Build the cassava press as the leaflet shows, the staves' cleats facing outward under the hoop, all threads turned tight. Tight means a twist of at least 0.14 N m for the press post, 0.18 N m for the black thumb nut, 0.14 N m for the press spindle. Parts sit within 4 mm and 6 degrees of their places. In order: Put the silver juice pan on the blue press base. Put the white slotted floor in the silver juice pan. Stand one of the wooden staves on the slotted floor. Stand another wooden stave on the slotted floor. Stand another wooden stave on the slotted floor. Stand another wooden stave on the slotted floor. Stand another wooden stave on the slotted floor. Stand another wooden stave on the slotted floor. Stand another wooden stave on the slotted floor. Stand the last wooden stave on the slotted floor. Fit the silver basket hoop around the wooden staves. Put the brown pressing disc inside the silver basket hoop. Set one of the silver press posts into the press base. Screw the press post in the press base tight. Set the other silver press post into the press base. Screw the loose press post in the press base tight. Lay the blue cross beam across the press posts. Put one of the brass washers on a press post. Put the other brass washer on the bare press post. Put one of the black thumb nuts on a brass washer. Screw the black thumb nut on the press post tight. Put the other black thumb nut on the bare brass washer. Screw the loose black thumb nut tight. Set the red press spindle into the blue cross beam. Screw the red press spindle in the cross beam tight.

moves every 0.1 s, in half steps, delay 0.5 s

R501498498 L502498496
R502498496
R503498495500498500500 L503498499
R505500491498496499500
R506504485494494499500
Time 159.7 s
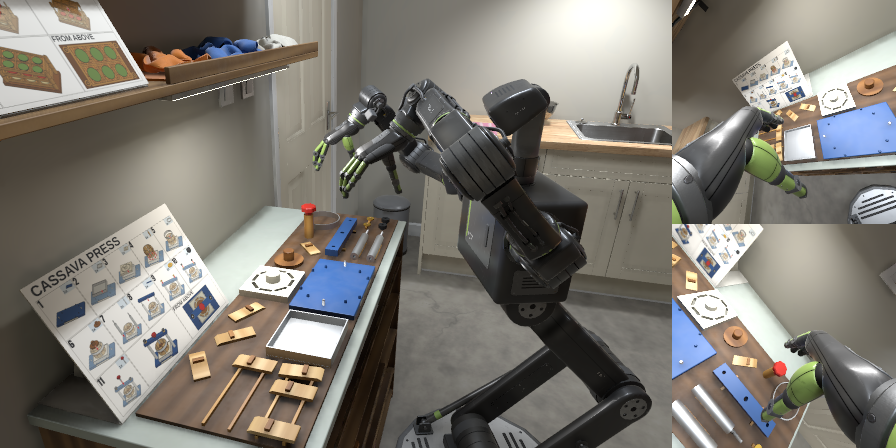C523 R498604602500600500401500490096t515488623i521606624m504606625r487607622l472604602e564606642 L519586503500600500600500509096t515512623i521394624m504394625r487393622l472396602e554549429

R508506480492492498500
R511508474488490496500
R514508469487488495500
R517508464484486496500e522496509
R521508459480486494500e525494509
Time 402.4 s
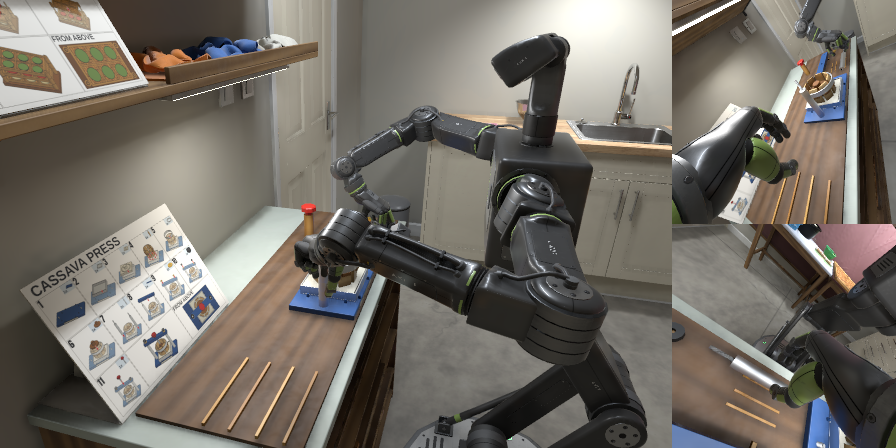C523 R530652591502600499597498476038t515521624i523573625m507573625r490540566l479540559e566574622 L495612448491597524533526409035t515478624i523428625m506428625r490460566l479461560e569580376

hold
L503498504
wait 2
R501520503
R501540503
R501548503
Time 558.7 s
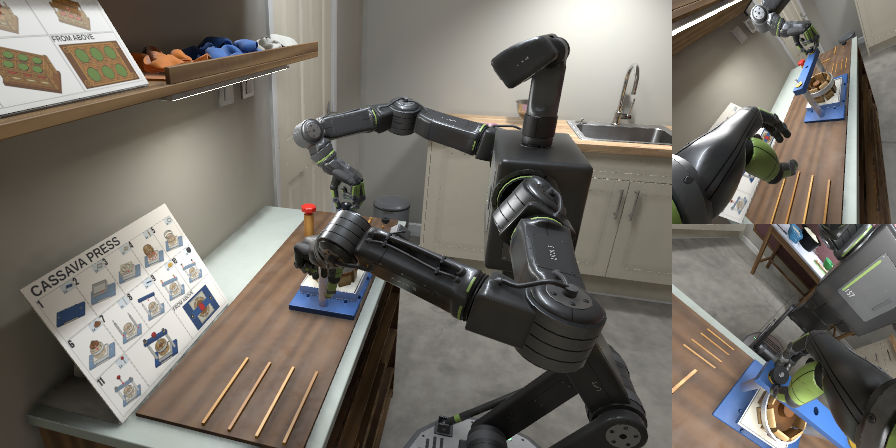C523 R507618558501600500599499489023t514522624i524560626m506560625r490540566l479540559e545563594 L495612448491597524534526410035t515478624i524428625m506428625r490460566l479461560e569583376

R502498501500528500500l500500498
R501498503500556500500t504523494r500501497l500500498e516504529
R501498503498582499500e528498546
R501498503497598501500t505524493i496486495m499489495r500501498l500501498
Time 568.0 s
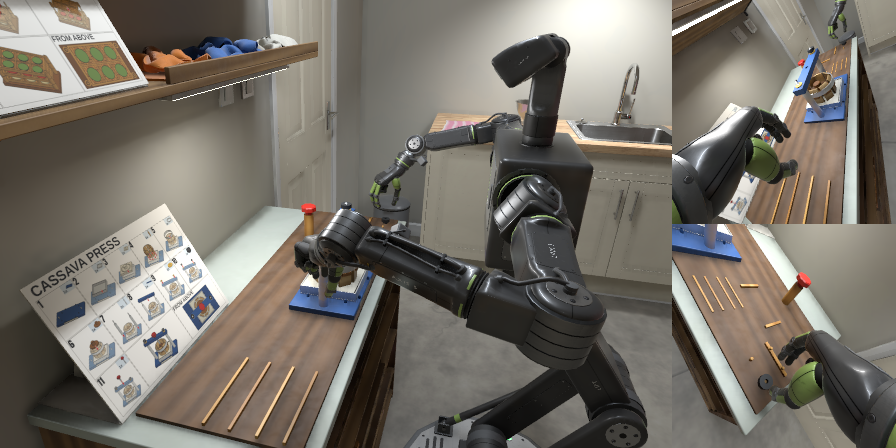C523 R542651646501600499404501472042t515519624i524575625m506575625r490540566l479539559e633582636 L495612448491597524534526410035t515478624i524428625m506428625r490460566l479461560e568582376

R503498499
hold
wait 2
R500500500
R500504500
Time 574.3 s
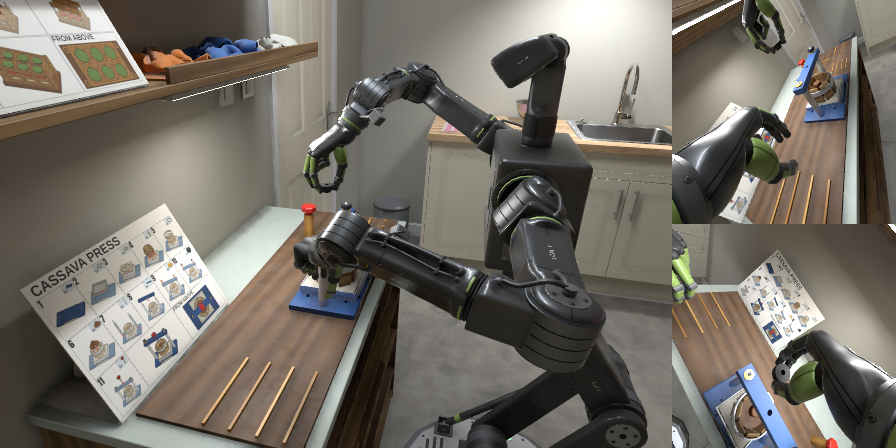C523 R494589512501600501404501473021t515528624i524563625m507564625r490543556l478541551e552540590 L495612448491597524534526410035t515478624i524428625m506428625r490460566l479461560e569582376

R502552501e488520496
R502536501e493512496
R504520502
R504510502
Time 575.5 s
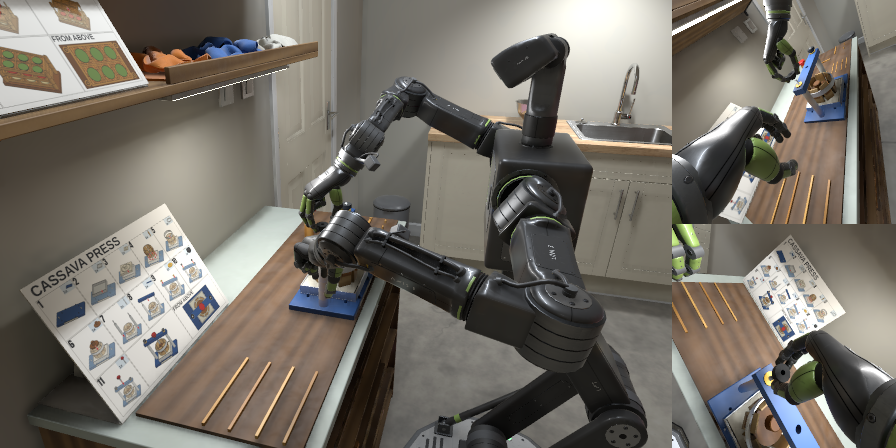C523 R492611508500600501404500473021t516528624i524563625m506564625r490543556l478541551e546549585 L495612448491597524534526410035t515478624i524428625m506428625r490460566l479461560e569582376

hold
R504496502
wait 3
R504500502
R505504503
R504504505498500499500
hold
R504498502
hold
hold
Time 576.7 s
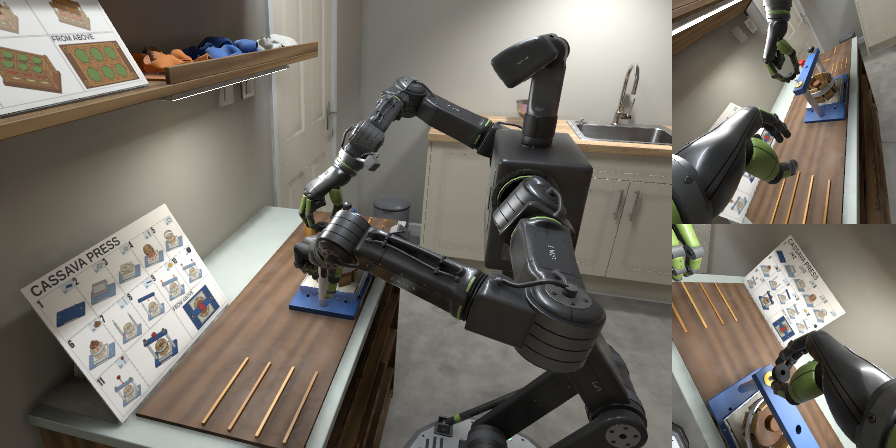C523 R492611508500600501404500473021t516528624i524563625m506564625r490543556l478541551e546549585 L495612448491597524534526410035t515478624i524428625m506428625r490460566l479461560e569582376

hold
Rt500517495
hold
hold
R503500504
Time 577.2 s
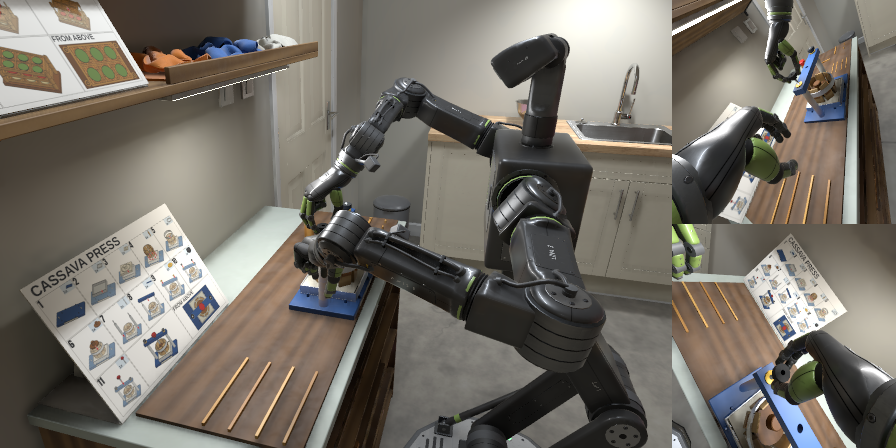C523 R493612508501600500404501473021t516528624i524563625m506564625r490543556l478541551e546550586 L495612448491597524534526410035t515478624i524428625m506428625r490460566l479461560e569582376

R503502504
R503504504
R502504501
R502504501
R504504502
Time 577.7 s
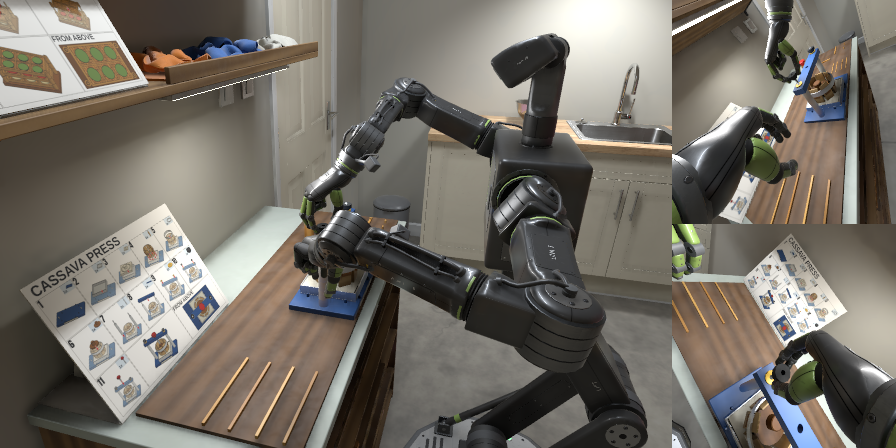C523 R493612508501600500404501473021t515528624i524563625m506564625r490543556l478541551e546550586 L495612448491597524534526410035t515478624i524428625m506428625r490460566l479461560e569582376

R504504502
R504506502
R502508501
R502510501
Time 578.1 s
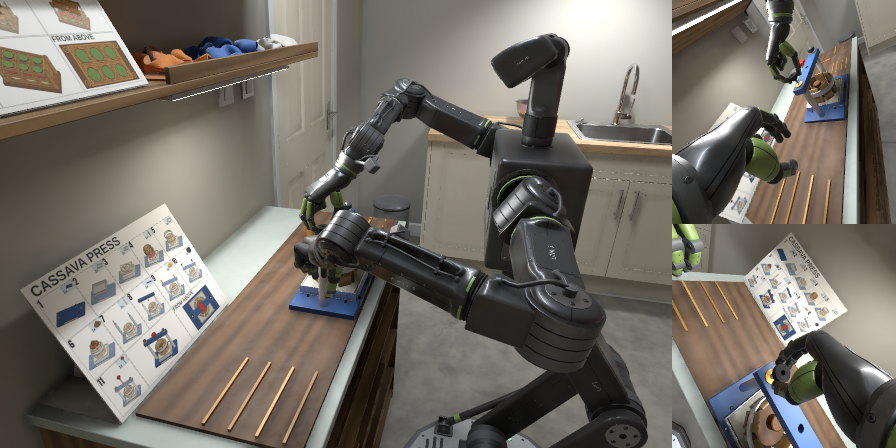C523 R492613508501600500404501473021t515528624i524563625m506564625r490543556l478541551e545550586 L495612448491597524534526410035t515478624i524428625m506428625r490460566l479461560e569582376

R504508502
R504508502
R504508502
R502508501
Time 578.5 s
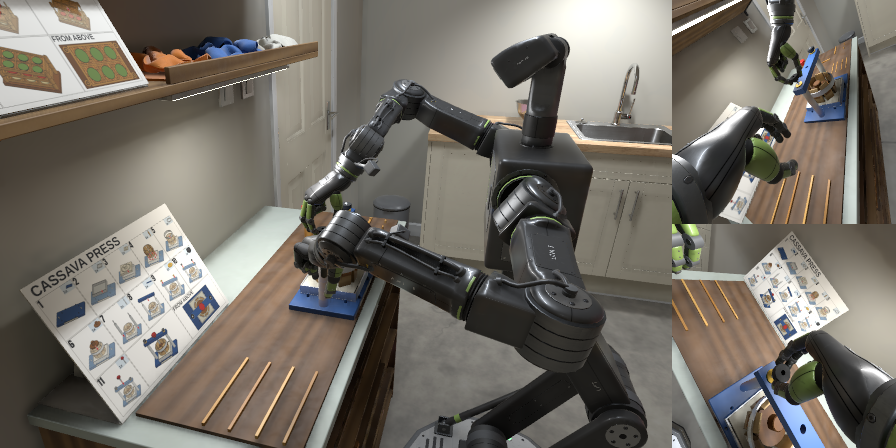C523 R493615508501600500404501473021t515528624i524563625m506564625r490543556l478541551e545551586 L495612448491597524534526410035t515478624i524428625m506428625r490460566l479461560e569582376

R504498502
hold
hold
hold
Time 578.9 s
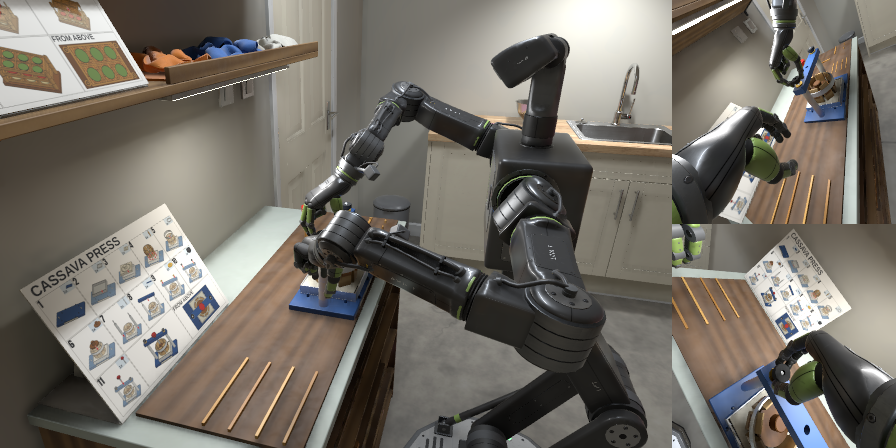C523 R493617508501600500404501473021t515528624i524563625m506564625r490543556l478541551e545552586 L495612448491597524534526410035t515478624i524428625m506428625r490460566l479461560e569582376

hold
hold
Rt502515496i499493498m500492498 L502496517499484497500t500503500i500497500m500497500
Rt501507498i499497499m500496499 L502494535498468495500t500504500i500496500m500496500
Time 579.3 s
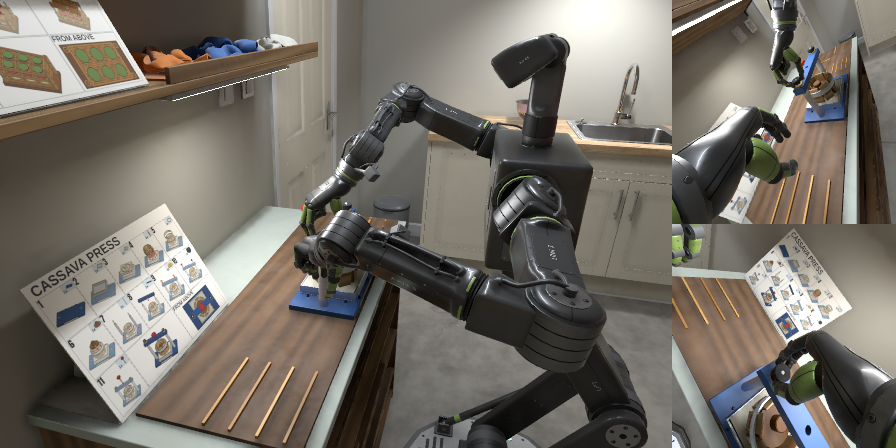C523 R493617508501600500404501473021t515528624i524563625m506564625r490543556l478541551e544552586 L495612448491597524534526410035t515478624i524428625m506428625r490460566l479461560e569582376

Rt500499500i500501500m500501500 L501492550497456494500m500497500
Rt500497500i500502500m500502500 L501490559497448494500
R502486501t500496500i500504500m500504500 L501490562497444492500
R504468502t500491500i500510500m500509500r500499502l500499501 L500488561499442493500
R509456514499498502500t500494500i499510500r500498506l501498505 L500488561499442493500
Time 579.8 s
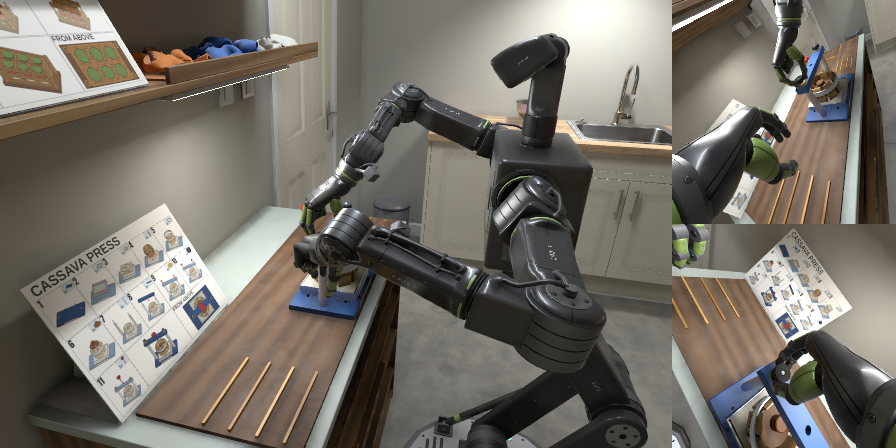C523 R493617508501600500404501473022t515527624i524563625m506565625r490543556l478541551e545552586 L494612451491597523545525414040t515480624i524426625m506425626r490460566l479461560e569582376

R516456533498496504500i500506500r500498504l500499504 L499488563499440493500
R527466560498494504500r500497504l500499503 L498488564499438493500e403428560
R540478587497490505500r500498504l500500502 L498488569499438493500e395420580
R546488601495488506500 L498486569497438492500e395422601
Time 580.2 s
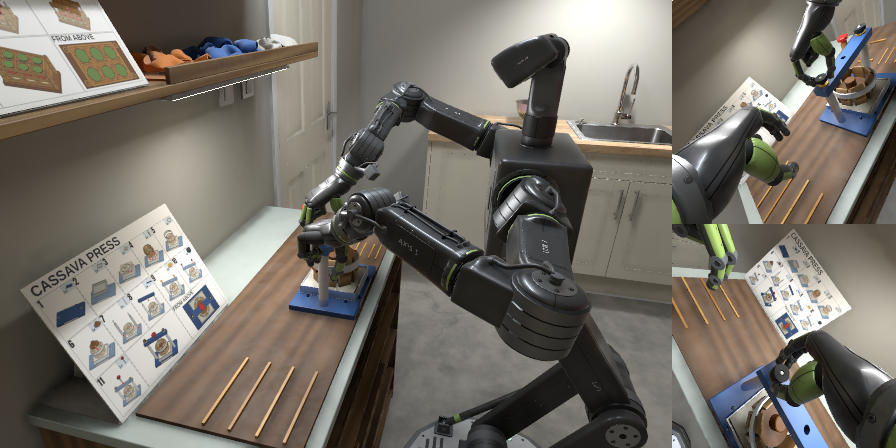C523 R493616508501600500404501473028t515524624i524567625m506568625r490543556l478541551e545552586 L494611462489598517572520433043t515482624i524424625m506424626r490460566l479461560e564579377

R549492605495486506500l501500502 L498488569498438490500e403430616
R550496603497486505500r500500502 L498490564498438490500e419436629
R551496601497488505500l500500502 L498490564498436490500
R549498600496488507500r500501501l500500502e606532583 L500490565497436492500
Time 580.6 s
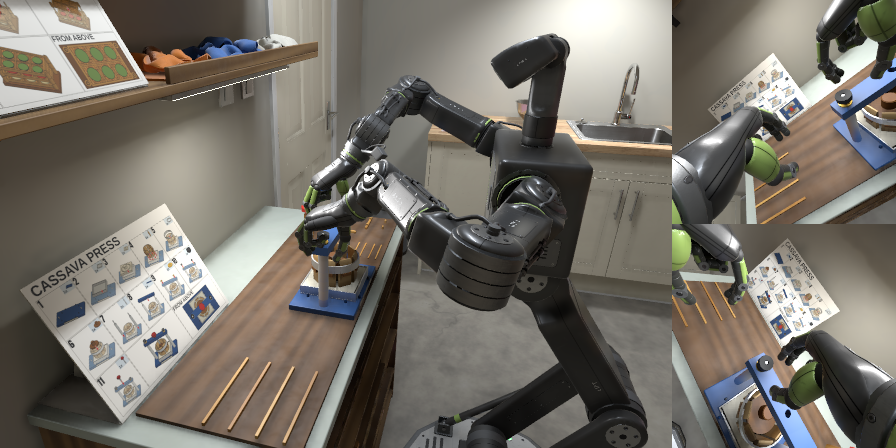C523 R496608517498600499405498470041t515519624i524575625m506575625r490540561l478540555e550549594 L493609474488599511594514471043t515482624i524424625m506424626r490460566l479461560e547568386

R548498602496486507500r500501501 L500490565497438492500
R548498602496486507500 L500490565498440490500e477468630
R548500602497488505500 L500490565498440490500e498454628
R548500602499488506500 L498494551499450493500e511456608
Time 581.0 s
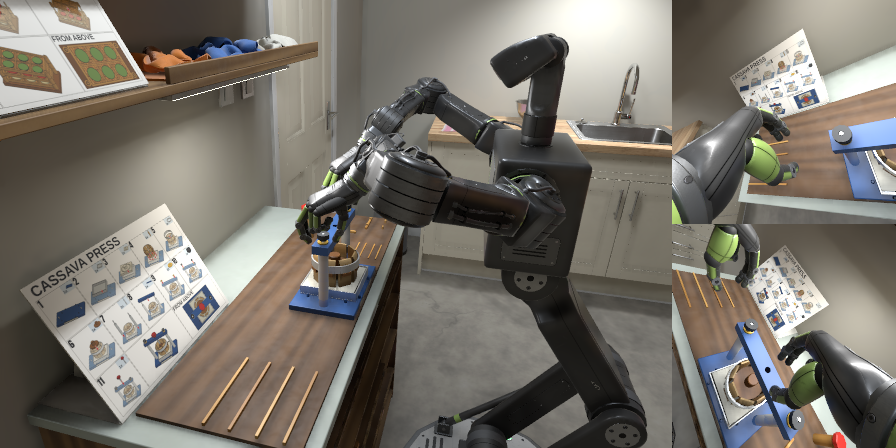C523 R506607539493600495408492461041t515519624i524575625m506575625r490539565l479540557e566553617 L492607489492600505599507515043t515482624i524424625m506424626r490460566l479461560e526552410

R548498602498488508500 L499504531499468497500e511476569
R547500599496486507500 L499510511501486498500e506490535
R545502598497486505500 L500510500501496498500e503494515
R544508598499486506500 L500504496e503494508
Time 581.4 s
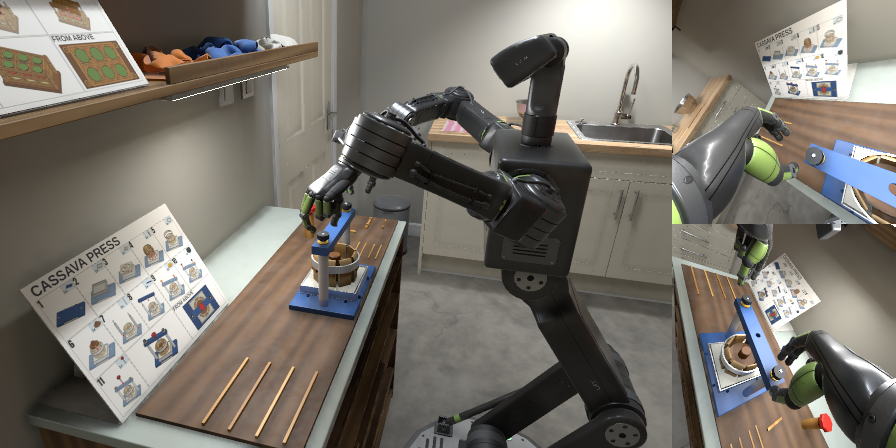C523 R516607561489599491413486453041t515519624i524575625m506575625r490540566l479540559e591561633 L492605503498600501582501558043t515482624i524424625m506424626r490460566l479461560e517544438

R545516598499488506500 L502502496
R542520592499488506500 L501500498
R533518574499490506500 L501500498
R522512548
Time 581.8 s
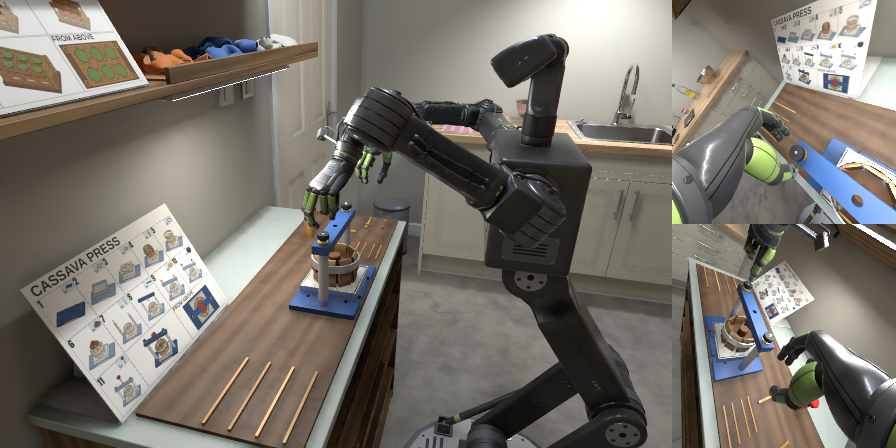C523 R526607584484598487419480445041t515519624i524575625m506575625r490540566l479540559e616572638 L492607509500600500568500574043t515482624i524424625m506424626r490460566l479461560e519538454

R510504519500496500500
hold
hold
hold
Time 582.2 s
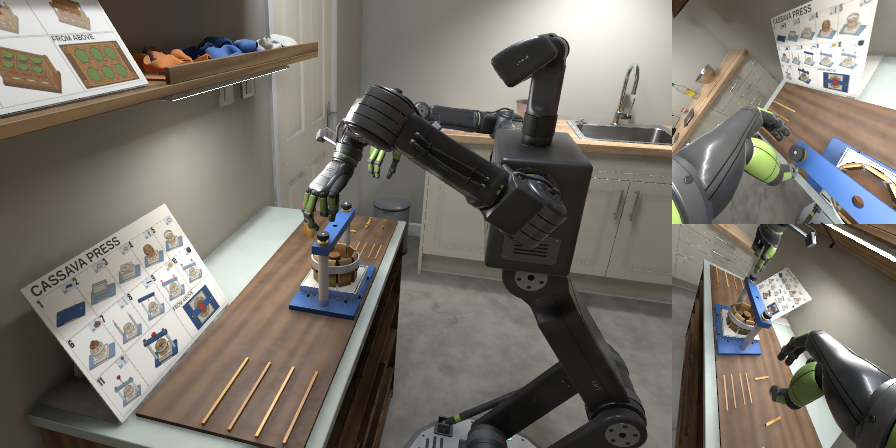C523 R534611604481597483425475439041t515519624i524575625m506575625r490540566l479540559e633579636 L492607509501600500568500574043t515482624i524424625m506424626r490460566l479461560e519537455

hold
hold
R501496494 L502498496
L501498494
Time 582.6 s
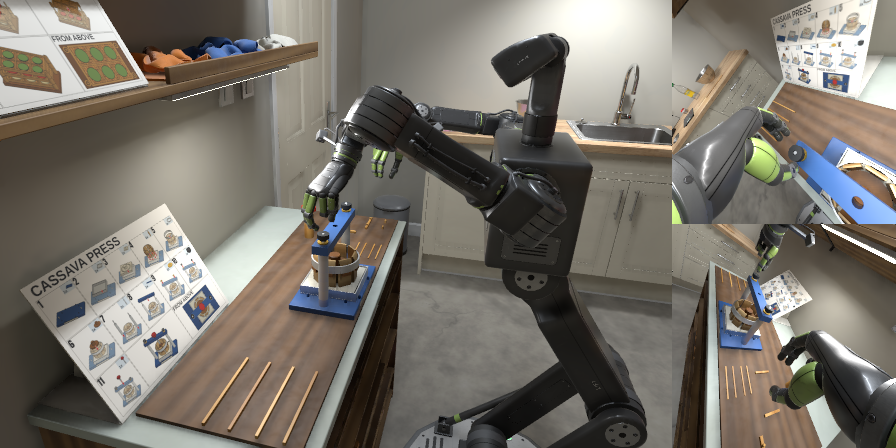C523 R536612608481596482427474437041t515519624i524575625m506575625r490540566l479540559e636581636 L492607509501600500568500573043t515482624i524424625m506424626r490460566l479461560e519537455

hold
L502498496
hold
L503500499t500499500m500501500
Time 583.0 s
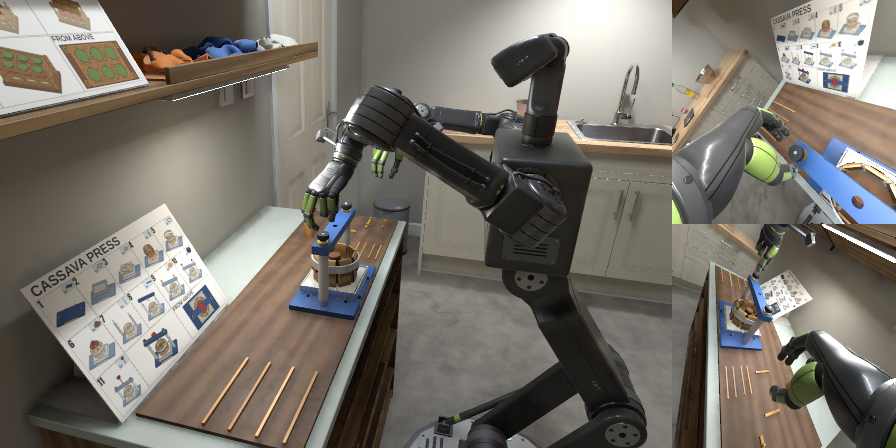C523 R536612608481597482427474437041t515519624i524575625m506575625r490540566l479540559e636581636 L492607509501600500568500573043t515482624i524424625m506424626r490460566l479461560e519537455

L502514496t500494500i500502500m500503499l500500499
L503528495501500503500t500497500i500503500m500503500l501500500
L503536495t500495500m500503500l500500499
L502536496t500497500i500504500m500504500l500500501
L502524496t500496500i500505500m500505500
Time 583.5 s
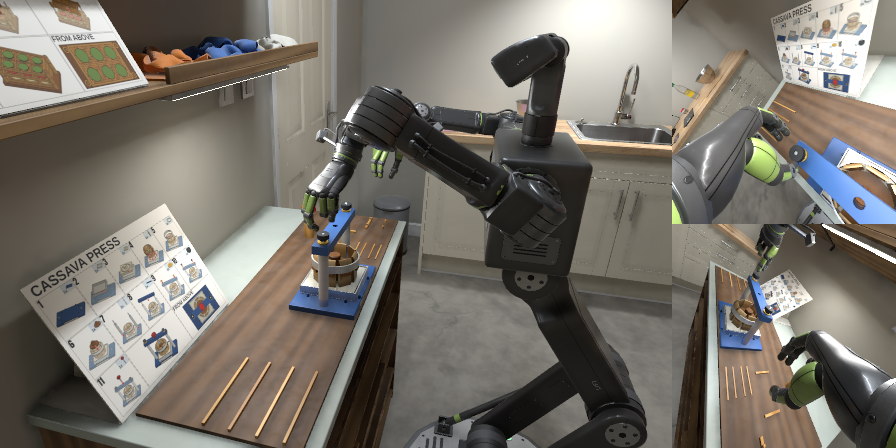C523 R536612608481597482427474437041t515519624i524575625m506575625r490540566l479540559e636581636 L492607509501600500568500573043t515482624i524424625m506424626r490460566l479461560e519537454

L502512496t500497500i500505500m500505500
Lt500497500i500505500m500505500
R502498496 Lt500501500i500505500m500505500
Lt500502500i500505500m500505500l500500499
